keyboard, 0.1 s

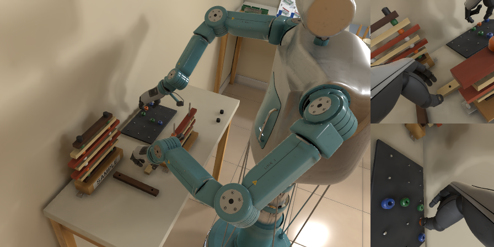R -110 831 1079, -13 88 45, -96 0 -28, 19, tips 15 23 125, 16 70 125, 6 44 74. L -81 841 750, 10 97 23, 91 0 -41, 34, tips 15 -22 124, 22 -72 126, 4 -71 125. Camera 892, 4 65 76, 100 -6 0

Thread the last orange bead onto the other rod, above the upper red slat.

R> a1 f4 w8 i2 j1 x1
